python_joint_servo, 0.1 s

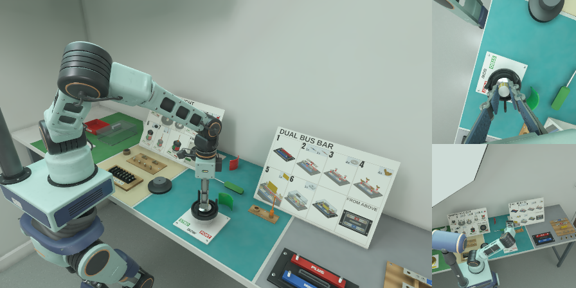R joints -70 -46 -116 115 -52 54 42, 237 -381 94, 0 0 -100, 87 50 0, 24. Torso joints 398. Base. Camera -368 -750 712, 76 42 -49, 51 -86 4
arm.servo_j([-1.217, -0.796, -2.031, 2.015, -0.915, 0.948, 0.731])
arm.gripper.move(0.024)
torso.move(0.398)
base.move(0.000, 0.000, 0.000)

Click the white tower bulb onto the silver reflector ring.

arm.servo_j([-1.213, -0.796, -2.026, 2.013, -0.909, 0.952, 0.723])
arm.gripper.move(0.016)
